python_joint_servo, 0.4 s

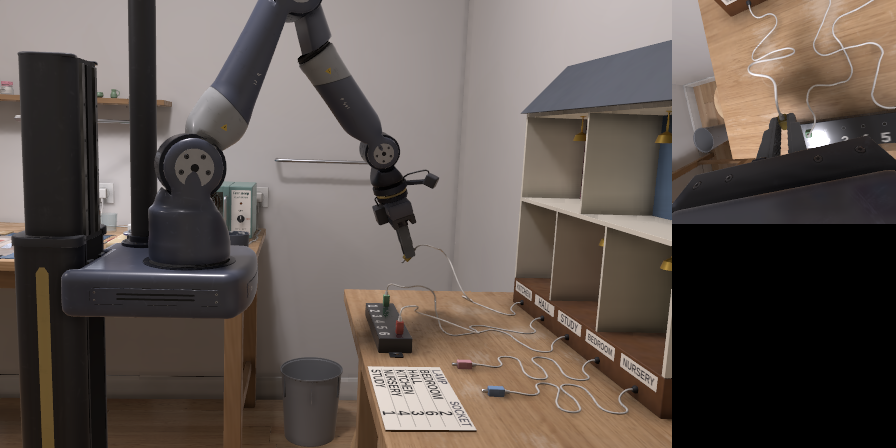R joints -18 35 107 14 17 2, 484 157 924, 33 18 -93, 10 -98 -16, 12. Torso joints 541. Base. Camera 265 -1107 1158, 5 99 -14, 100 -5 3
arm.servo_j([-0.319, 0.603, 1.864, 0.236, 0.301, 0.029])
arm.gripper.move(0.012)
torso.move(0.541)
base.move(0.000, 0.000, 0.000)

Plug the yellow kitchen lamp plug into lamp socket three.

arm.servo_j([-0.288, 0.595, 2.196, 0.291, -0.311, -0.076])
arm.gripper.move(0.000)
